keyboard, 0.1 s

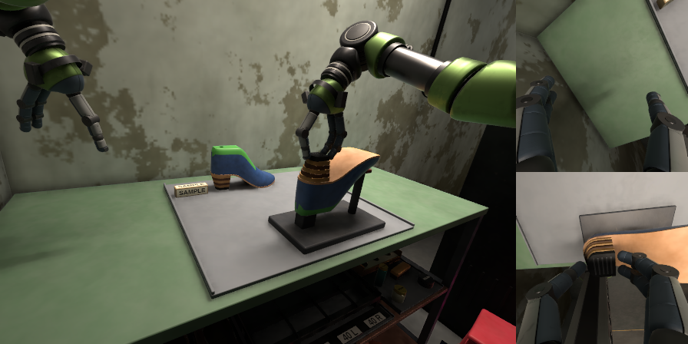R 147 124 533, 0 100 0, 87 0 50, 45, tips 0 -32 145, 12 30 146, -12 31 147. L -365 116 469, -15 97 20, 98 18 -13, 126, tips 0 75 145, 12 -74 147, -12 -74 147. Base. Camera 342, 3 33 94, 100 -9 0

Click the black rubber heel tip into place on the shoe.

R> a2 r5 s4 j1 z30 thumb 0 -6 0 index 0 6 0 middle 0 6 0
